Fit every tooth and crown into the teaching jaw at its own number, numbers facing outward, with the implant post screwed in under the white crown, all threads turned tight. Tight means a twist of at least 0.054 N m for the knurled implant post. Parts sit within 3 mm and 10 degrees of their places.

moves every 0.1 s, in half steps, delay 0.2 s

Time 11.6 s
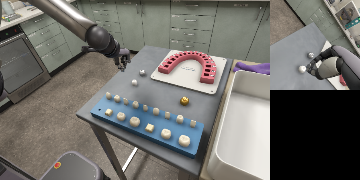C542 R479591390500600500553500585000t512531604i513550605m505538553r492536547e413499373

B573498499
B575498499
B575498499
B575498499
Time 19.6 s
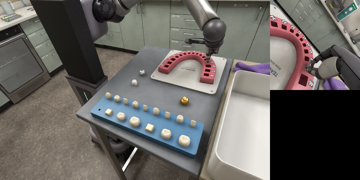C542 R572603404502600504554496584001t513531604i513550605m505538553r492537547e528523436

hold
R500500503501546502500
R500500503502592503500
R500500503501626504500
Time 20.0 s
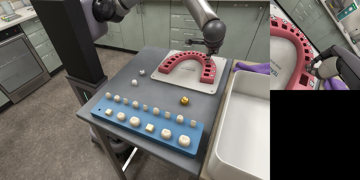C542 R572604404502600504555496584001t513531604i513550605m505538553r492537547e528523435

R500500503501638504500
R500500503502640506500
R498500501502642506500
R498500501502642506500i502490496e481470584
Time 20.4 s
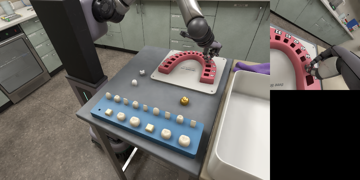C542 R572604404502600503596497529001t513530604i513549604m505538553r492537547e526516444

R500500503501640504500
R500500503501624504500
R501500502501608502500
R503498498500596500500t503514495e460456418
